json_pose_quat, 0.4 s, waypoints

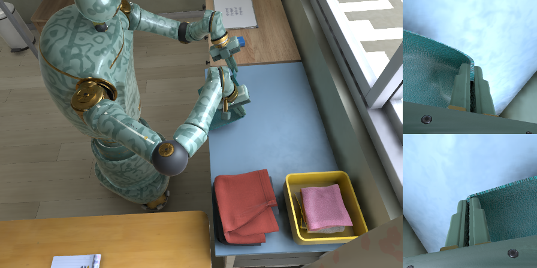R 581 -171 900, 40 9 -91, -92 -1 -40, 3. L 576 46 903, 39 -28 -88, 91 0 41, 3. Base. Camera 464 -781 1695, -3 55 -83, 100 -3 -6
{"right": {"position": [0.581, -0.171, 0.900], "rotation": [0.175, -0.700, 0.683, -0.116], "gripper": 0.003}, "left": {"position": [0.576, 0.046, 0.903], "rotation": [0.242, 0.705, 0.665, 0.049], "gripper": 0.003}, "base": [0.000, 0.000, 0.000]}

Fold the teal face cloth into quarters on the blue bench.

{"right": {"position": [0.641, -0.173, 0.910], "rotation": [0.179, -0.701, 0.680, -0.119], "gripper": 0.002}, "left": {"position": [0.636, 0.044, 0.913], "rotation": [0.271, 0.702, 0.654, 0.078], "gripper": 0.001}}
